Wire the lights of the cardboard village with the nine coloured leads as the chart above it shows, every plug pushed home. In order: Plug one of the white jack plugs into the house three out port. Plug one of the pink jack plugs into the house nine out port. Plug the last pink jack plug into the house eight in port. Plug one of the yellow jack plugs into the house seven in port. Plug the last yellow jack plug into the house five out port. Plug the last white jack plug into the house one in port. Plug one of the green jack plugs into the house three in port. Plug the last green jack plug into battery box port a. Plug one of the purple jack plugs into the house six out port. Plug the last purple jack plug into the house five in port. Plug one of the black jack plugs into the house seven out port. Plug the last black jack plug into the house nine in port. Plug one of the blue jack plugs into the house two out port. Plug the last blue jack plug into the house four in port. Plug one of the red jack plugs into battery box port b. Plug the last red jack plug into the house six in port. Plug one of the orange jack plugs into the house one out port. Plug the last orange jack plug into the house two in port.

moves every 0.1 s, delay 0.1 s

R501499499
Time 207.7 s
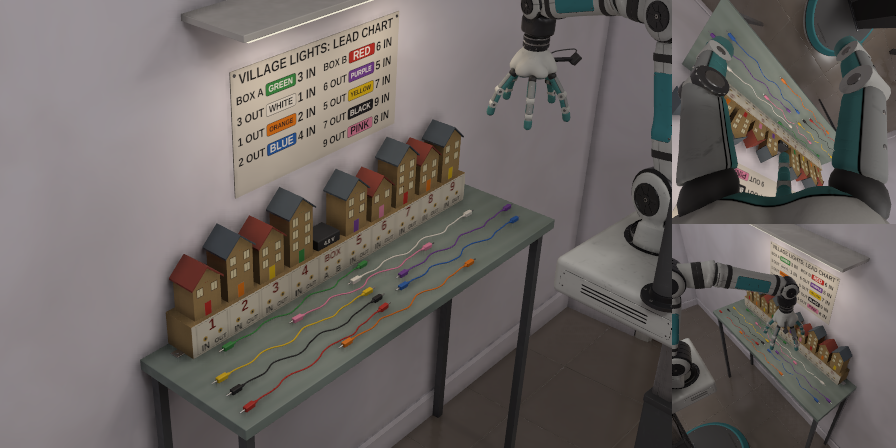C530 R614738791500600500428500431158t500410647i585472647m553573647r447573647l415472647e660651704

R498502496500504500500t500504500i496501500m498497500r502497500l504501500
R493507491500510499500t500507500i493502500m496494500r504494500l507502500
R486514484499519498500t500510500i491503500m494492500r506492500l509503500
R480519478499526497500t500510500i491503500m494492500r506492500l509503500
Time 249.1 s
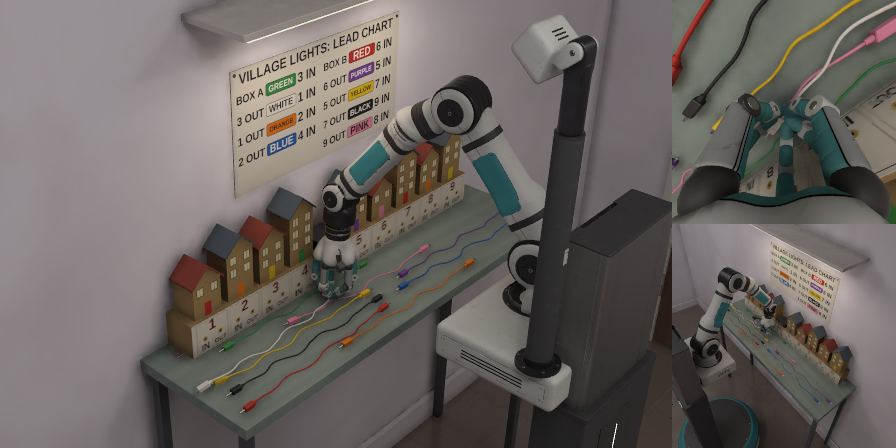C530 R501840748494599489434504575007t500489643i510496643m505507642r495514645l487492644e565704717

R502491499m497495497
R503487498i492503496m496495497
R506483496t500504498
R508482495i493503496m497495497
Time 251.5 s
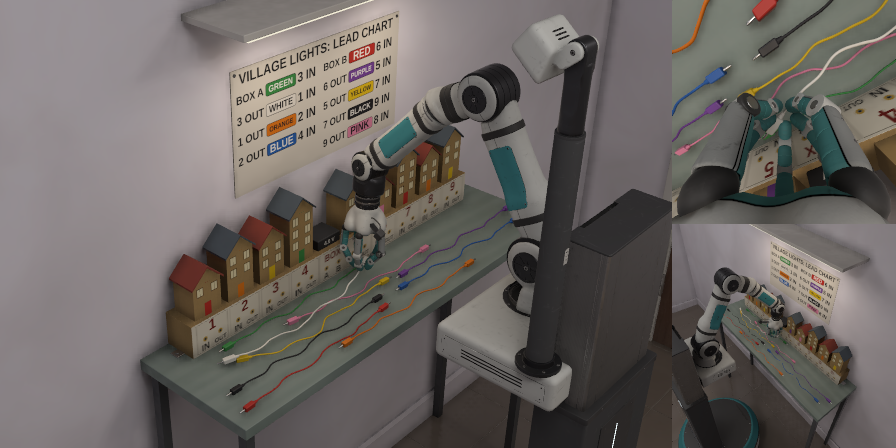C530 R519827764495599490417502556017t500484647i516495647m510513647r491515647l484493647e578698718

R467491461503475500500r498489496
R466492460503476500500l506510496
R466492460502476501500r498488496
R467494461502476501500l506510495
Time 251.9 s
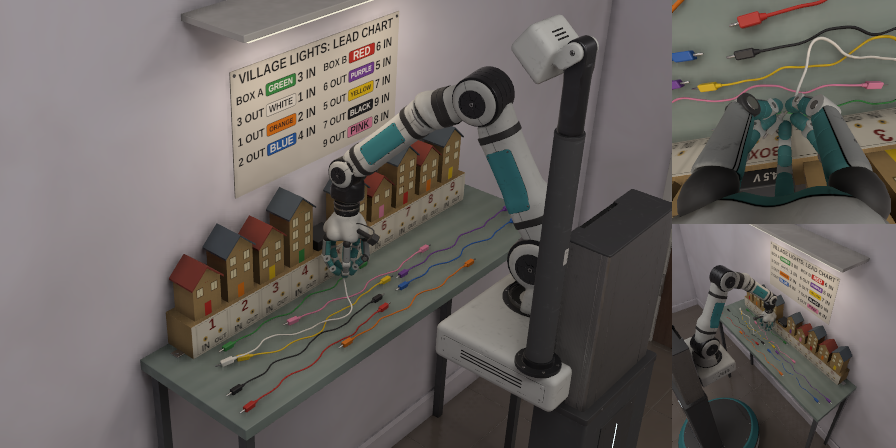C530 R506824749499600494402500522017t500484647i516495647m510513647r491515647l484493647e574697711

R467499463502473501500r498487496
R471506467502471501500l506511495
R477515473502470501500
R482520482502472501500r498487495l507511495
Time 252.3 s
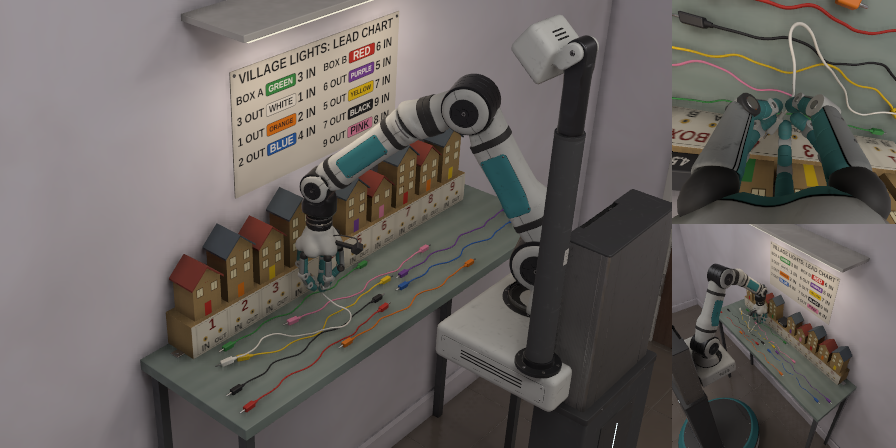C530 R492824733500600497402500481017t500484647i516495647m510513647r491515647l484493647e567700706

R486520490502479501500r498486495l507512495
R489515498502487501500
R493510503l507512494
R496505504r498485495l507513494
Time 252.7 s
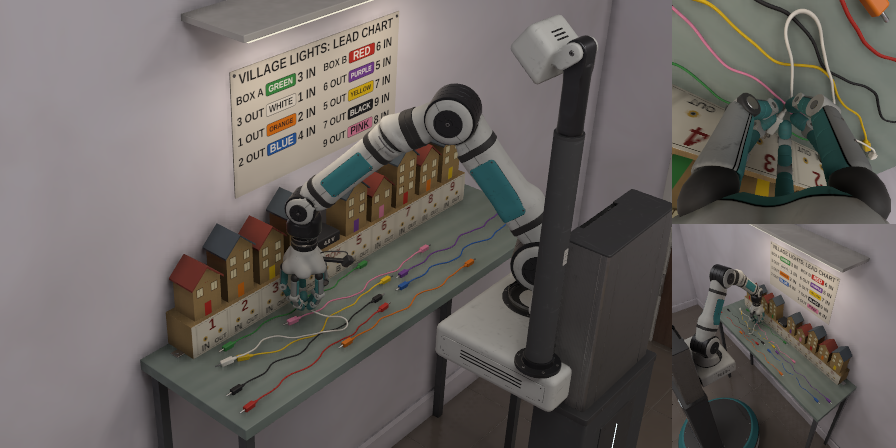C530 R485833728500600500413500451017t500484647i516495647m510513647r491515647l484493647e559704705

R499501502
Rr497485494l507513494
Rl508513494
Rl508514494
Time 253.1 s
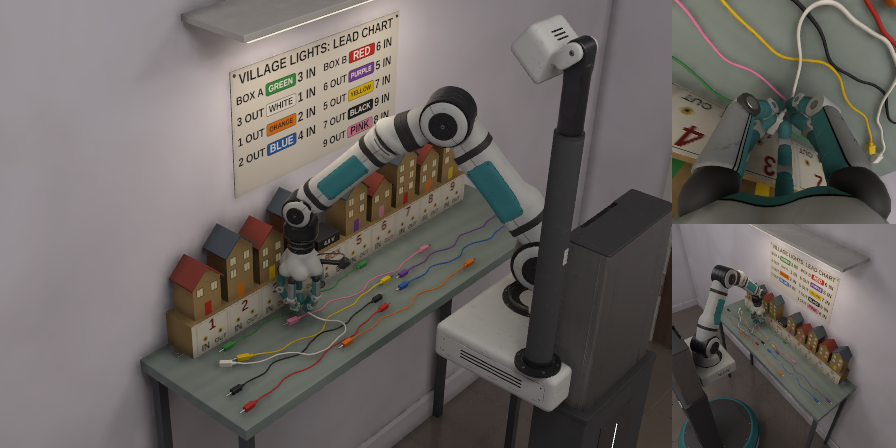C530 R483834729500600500413500450017t500484647i516495647m510513647r491515647l484493647e558706706

Rr497484494
R501500501500500501500l508514493
R500502502502500503500r497484493
R499503503504500504500l508515493
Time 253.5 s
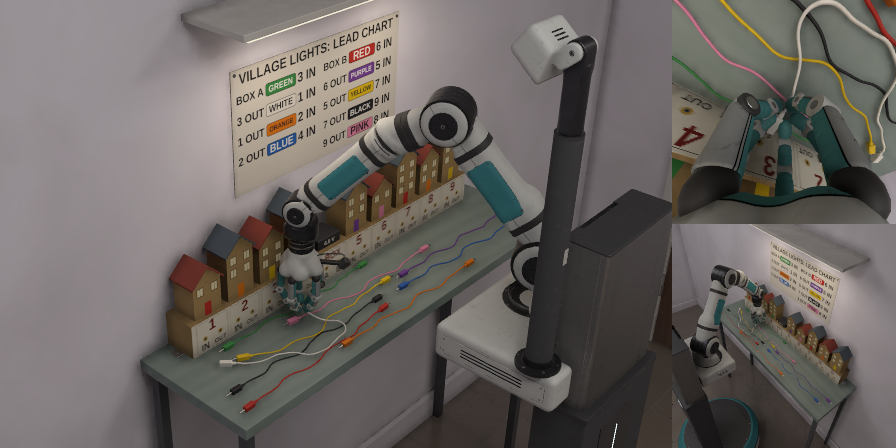C530 R483835729499600500413500450017t500484647i516495647m510513647r491515647l484493647e558705706

R499503503505500505500r496483493l508515493
R499502503504500505500
R499500503l508516493
R498499502
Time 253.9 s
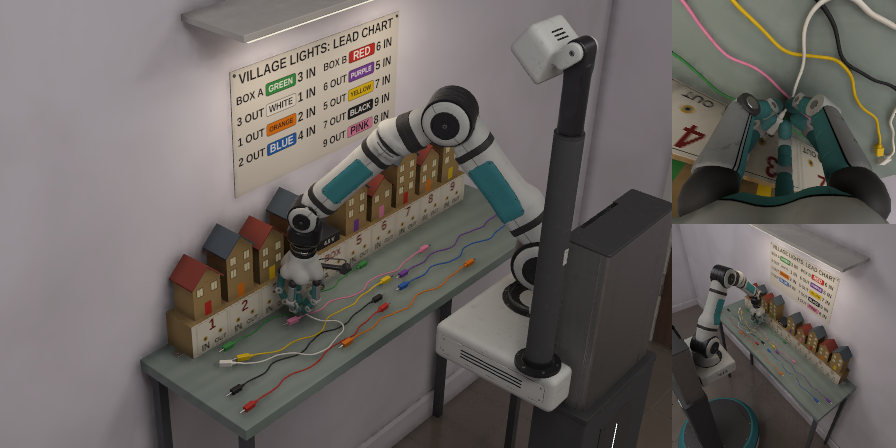C530 R482836731493600506413497450017t500484647i516495647m510513647r491515647l484493647e559705705

R499499502r496482493
R499499502l509516492
R499499502
Rl509517492
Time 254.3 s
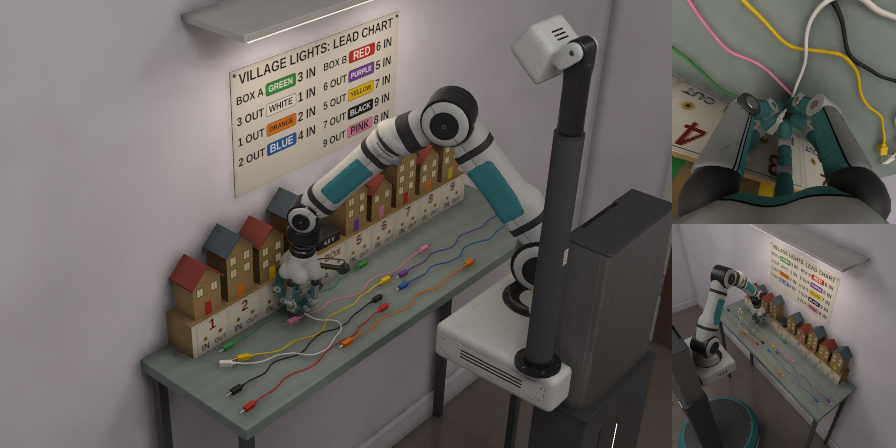C530 R481836732492599507413497450017t500484647i516495647m510513647r491514647l484493647e558705705

R501499501r495481493
hold
Rl509518492
Rr495481492
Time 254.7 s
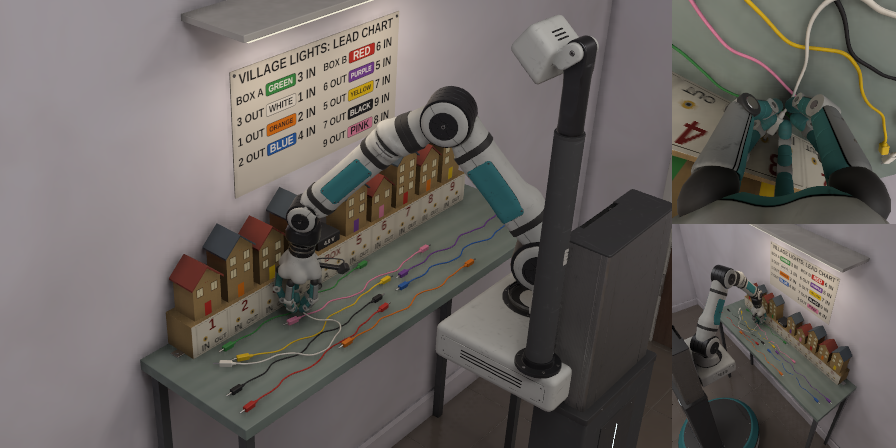C530 R481836732492599507413497450017t500484647i516495647m510513647r491514647l484494647e558705706

hold
R500497501r494480492
R500495501l509519491
R501494501
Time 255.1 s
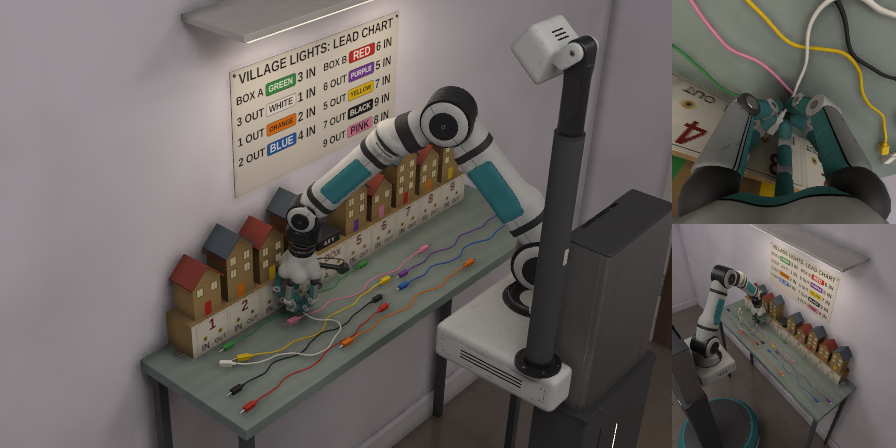C530 R481836732492599507413497450016t500484647i516495647m510513647r491514647l484493647e558705706

R501493501
R500493501i499501499
R500494501r493479492l509520491
R500495501502500502500
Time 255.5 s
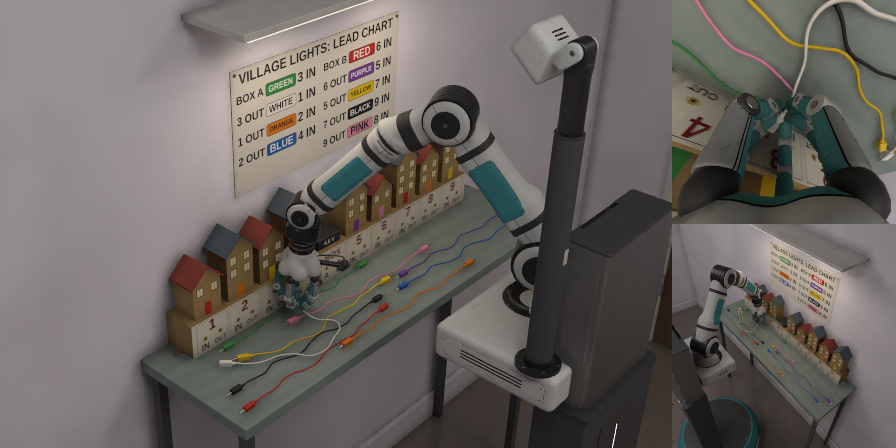C530 R481834732493600507413497450017t500484647i516495647m510513647r491514647l484494647e559705705

R499497502503500504500
R498498503504500505500
R497499504505500506500
R496499504507500508500i498501499l509521491
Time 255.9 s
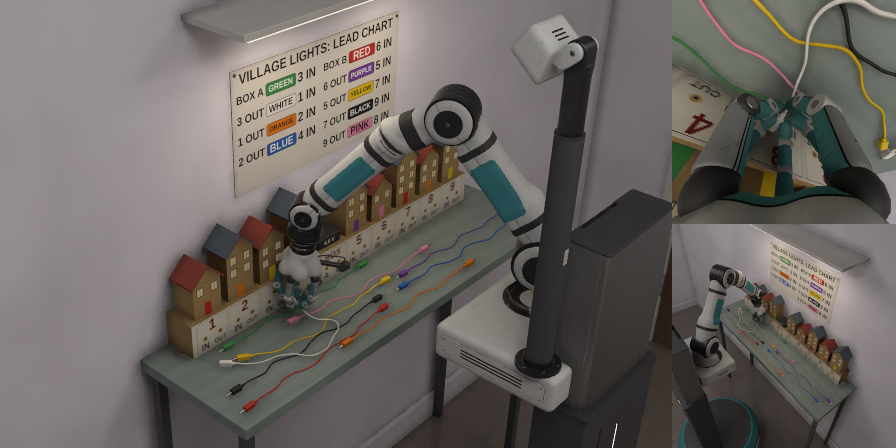C530 R480834733489599510414495450016t500484647i516495647m510513647r492514647l485494647e560704705

R497500504508500509500r492478491
R496499505508500509500l508521491
R495498505507500508500l507522491
R494498505506500507500i497501498r489478492l506522491
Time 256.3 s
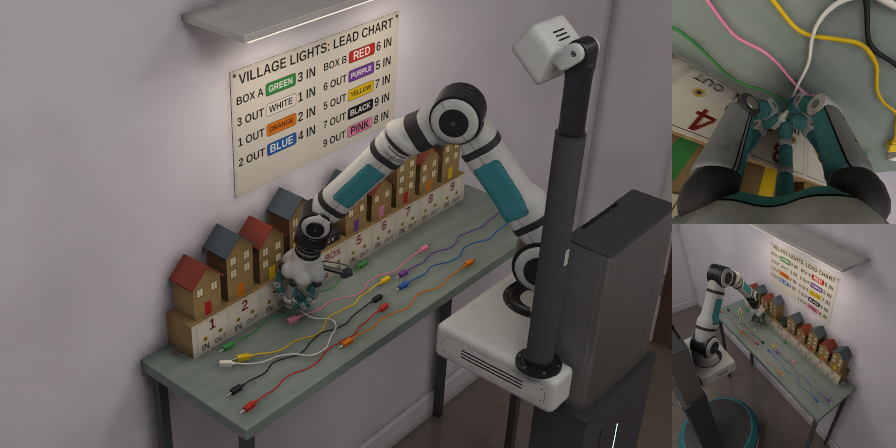C530 R479835734479596519414491449015t500484647i517495647m510513647r494514646l487493646e562702703

R493497506504500506500r487478493l505523492
R493496506503500505500i496501499l504523492
Ri495501499r485479493l502524493
hold
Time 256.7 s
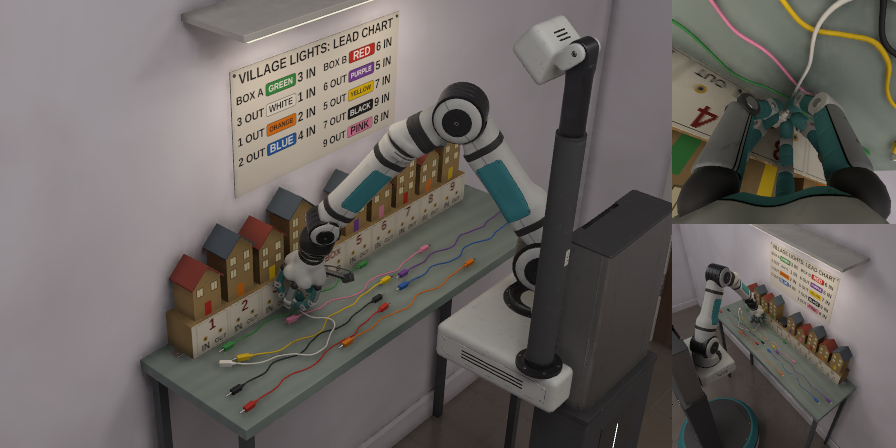C530 R479834734473593525415489449015t500484647i518494647m510513647r495513645l488493645e563701702

Ri494502498r484479493l501525493
Rr483479493
Ri494502498r482479493l500526493
Rr482479493l500526493
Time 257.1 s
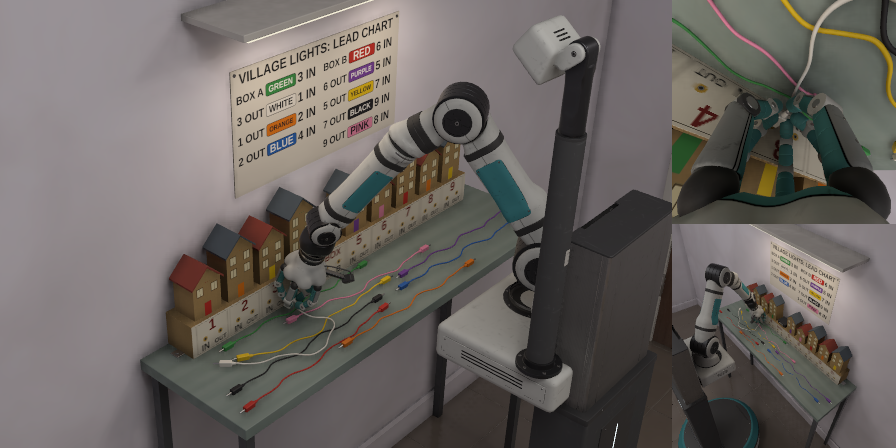C530 R479834734472593525415489449015t500484647i517495647m510513647r495513645l488493645e563701702

R496498505i493502498r484477492l501526492
R496497505r485477492l502526492
R496496505
R496497506r485476492
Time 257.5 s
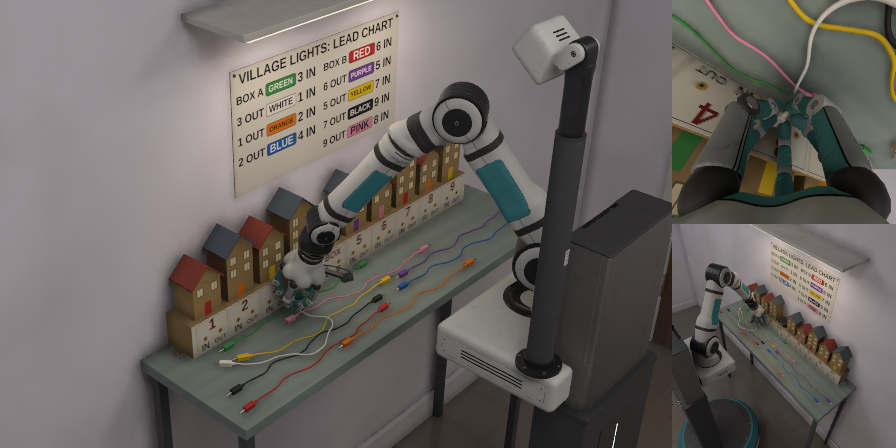C530 R478834735472593525415488448017t500484647i515495647m510513647r490515647l484494647e563701702

R495499506i495501498l503526492
R495500506
R494501505r485475491
R494499505i496500498l503527491
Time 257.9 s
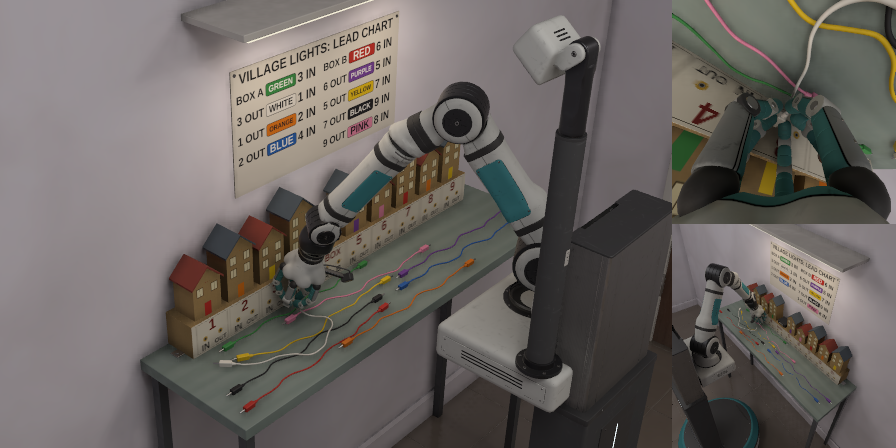C530 R478834735472593525415488448017t500484647i515496647m510513647r490515647l484494647e563701702

R493497505r485475491
hold
R494497505r485474491
Ri495501499
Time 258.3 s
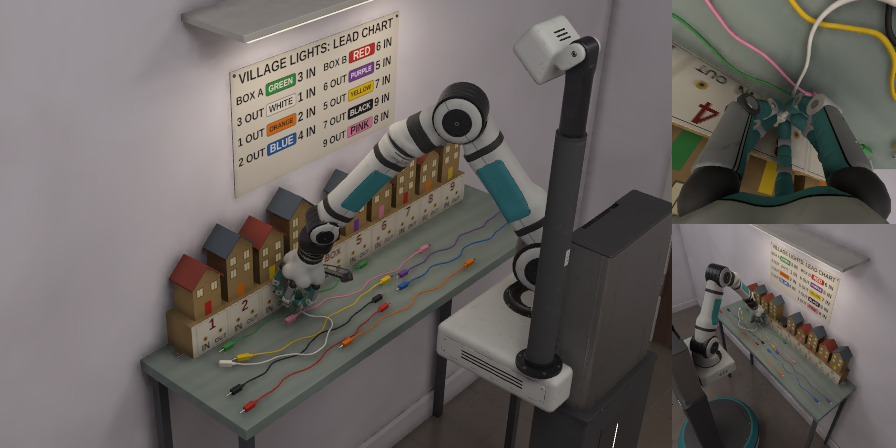C530 R478834735472593525415489449017t500484647i516495646m510513647r491514647l485494647e562702702

Rr485474490l502528491
R495498504t500498500i497500499m501502500r483476490l500528491
R500498500t500495500i501499499m503504500r481479490l496527491
R505498495t500492500i506497499m505507500r478483491l492526492
